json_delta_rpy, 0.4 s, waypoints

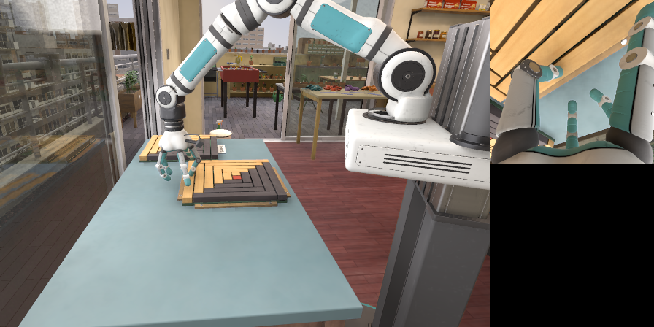R 665 18 38, -4 -3 -100, 91 41 -5, 63, tips 0 -37 146, 111 -36 131, 24 33 146, -24 33 147, -112 -36 130. Base. Camera 193 819 424, 27 -89 -36, -95 -30 3

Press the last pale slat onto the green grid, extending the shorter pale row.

{"arm": {"position": {"x": 5.9, "y": 4.2, "z": 33.6}, "rotation": {"roll": 1.4, "pitch": -2.3, "yaw": -0.2}, "grip": 0.62, "thumb": {"thumb_x": 0.0, "thumb_y": -27.5, "thumb_z": 2.3}, "index": {"index_x": 1.8, "index_y": -0.6, "index_z": -1.9}, "middle": {"middle_x": 7.0, "middle_y": 9.0, "middle_z": 0.0}, "ring": {"ring_x": -7.0, "ring_y": 9.0, "ring_z": 0.0}, "little": {"little_x": -2.0, "little_y": -0.6, "little_z": -2.0}}, "base": {"forward": 0.2, "left": 0.2, "turn_left": 0.0}}
